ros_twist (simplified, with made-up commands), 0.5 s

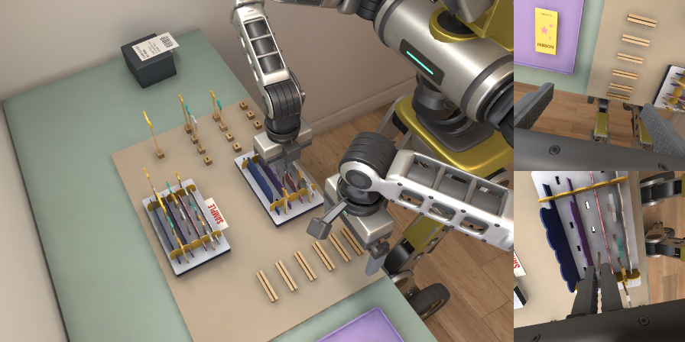R 383 -51 101, 0 0 -100, -100 0 0, 6. L 404 207 221, 0 0 -100, -2 -100 0, 110. Base. Camera 684 481 920, -24 -55 -80, -88 47 -6

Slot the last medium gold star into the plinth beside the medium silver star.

right_twist: {linear: {x: 0.002, y: -0.006, z: 0.078}, angular: {x: 0.00, y: 0.00, z: 0.00}}
right_gripper: {position: 0.020}
left_twist: {linear: {x: 0.000, y: 0.000, z: 0.000}, angular: {x: 0.00, y: 0.00, z: 0.00}}
left_gripper: {position: 0.110}
cmd_vel: {linear: {x: 0.000, y: 0.000}, angular: {z: 0.000}}
